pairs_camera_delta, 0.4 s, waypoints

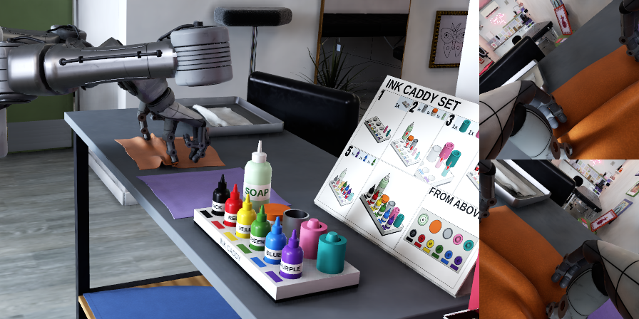R -128 -7 1648, -2 95 32, 89 -13 45, 31, tips 14 26 135, 26 73 136, 7 74 136, -11 44 72. L -212 -65 1816, -2 95 32, -93 10 -35, 32, tips 14 -25 135, 26 -74 136, 7 -74 135, -11 -44 71. Base. Camera 525, 6 -95 -31

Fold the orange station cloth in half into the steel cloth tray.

R: position x=+0 y=-4 z=-3 rotation rx=-0.1 ry=+0.0 rz=+0.0 grip=+8 thumb thumb_x=-1 thumb_y=-7 thumb_z=+0 index index_x=+0 index_y=+0 index_z=+0 middle middle_x=+0 middle_y=+0 middle_z=+0 ring ring_x=+0 ring_y=+0 ring_z=+0 | L: position x=+0 y=+0 z=+0 grip=+1 thumb thumb_x=+0 thumb_y=+1 thumb_z=+0 index index_x=+0 index_y=-1 index_z=+0 middle middle_x=+0 middle_y=+0 middle_z=+0 ring ring_x=+0 ring_y=+0 ring_z=+0 | base forward=+0 left=+0 turn_left=+0.0
